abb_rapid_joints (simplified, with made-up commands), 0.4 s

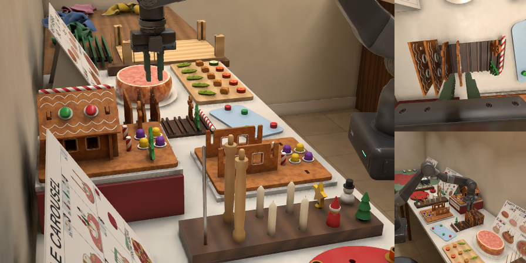R joints -2 53 50 0 77 76, 716 -43 160, 0 0 -100, -96 -28 0, 20. Torso joints 435. Base. Camera 562 1266 580, 3 -91 -40, -100 -3 0
MoveAbsJ [-2.0,52.8,50.3,-0.1,76.6,75.8], v10, fine, tool0;
g_MoveTo 19.8;
Set_torso [434.7];
Set_base [0.0,0.0,0.0];

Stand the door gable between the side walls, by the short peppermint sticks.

MoveAbsJ [-1.8,55.7,52.2,0.4,72.0,75.5], v150, fine, tool0;
Set_base [-0.2,-0.2,0.0];
